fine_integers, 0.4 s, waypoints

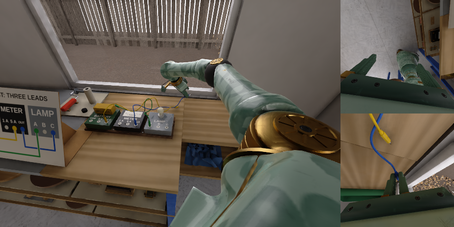R 492 -663 76, -24 -47 -85, 91 -41 -3, 10. L 489 310 333, -7 0 -100, 0 -100 0, 110. Base. Head -52 41. Camera 144 -66 521, 47 -59 -65, -79 -62 0
49176,-66296,7628,23315,15216,-6889,960,48941,30999,33275,31396,33,-1035,11000,0,0,0,-9033,7134

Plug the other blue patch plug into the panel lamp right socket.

48316,-66298,10817,18743,18814,-9137,0,48933,31015,33280,31396,33,-1028,11000,3,3,4,-9031,7134
